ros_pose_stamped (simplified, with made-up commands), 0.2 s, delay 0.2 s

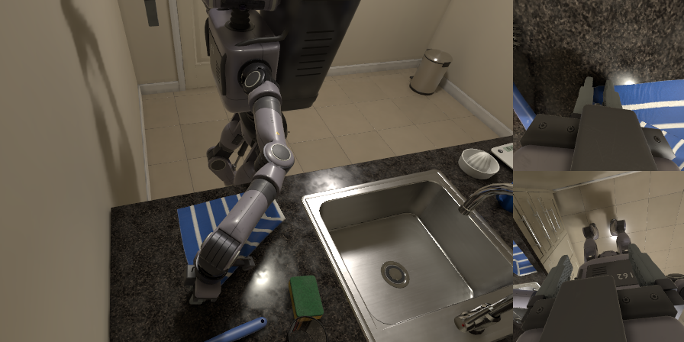R 340 22 1275, 0 0 -100, 0 -100 0, 94. L 349 754 927, 28 -4 -96, -16 -99 -1, 20. Camera 346 1049 1677, -24 -63 -74, -96 28 7
right_pose: {position: {x: 0.3402, y: 0.0217, z: 1.2746}, orientation: {x: -1.000, y: 0.000, z: 0.000, w: 0.000}}
right_gripper: {position: 0.0940}
left_pose: {position: {x: 0.3486, y: 0.7537, z: 0.9267}, orientation: {x: 0.987, y: -0.082, z: 0.141, w: 0.007}}
left_gripper: {position: 0.0200}

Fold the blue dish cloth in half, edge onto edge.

right_pose: {position: {x: 0.3406, y: 0.0226, z: 1.2744}, orientation: {x: -1.000, y: 0.000, z: 0.000, w: 0.000}}
left_pose: {position: {x: 0.3474, y: 0.7486, z: 0.9228}, orientation: {x: 0.987, y: -0.086, z: 0.137, w: 0.007}}
left_gripper: {position: 0.0049}
